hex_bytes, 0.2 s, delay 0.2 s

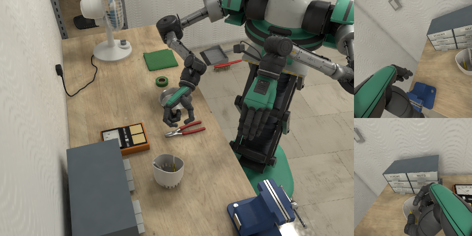R 1 787 751, 25 63 -74, -96 6 -28, 10, tips 18 29 107, 18 65 108, 6 43 74, -9 40 66, -21 39 60. L 198 683 677, 0 100 0, 48 0 88, 96, tips 15 12 123, 21 -106 124, 4 -106 125, -13 -107 122, -28 -104 102. Camera 1011, -1 70 71, 100 2 0

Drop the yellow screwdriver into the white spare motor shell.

7FE7F77F4800800800E43800800800800800800800800800800800800800800800800800800800800800000800800800800800800800800800800800800800800800
